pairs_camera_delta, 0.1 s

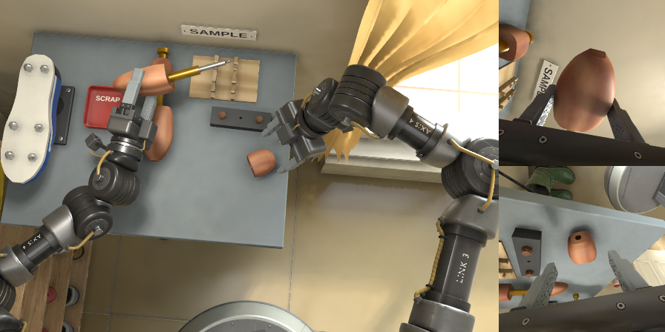R 55 -32 1250, -47 38 80, 37 90 -21, 74. L -202 -162 1194, 25 -95 22, -21 -27 -94, 70. Base. Camera 1286, 1 -23 -97

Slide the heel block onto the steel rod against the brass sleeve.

R: position x=-6 y=+5 z=+10 rotation rx=+0.1 ry=+0.0 rz=+0.0 | L: position x=+0 y=+0 z=-1 rotation rx=+0.1 ry=+0.2 rz=-0.1 grip=-10 | base forward=+0 left=+0 turn_left=+0.0
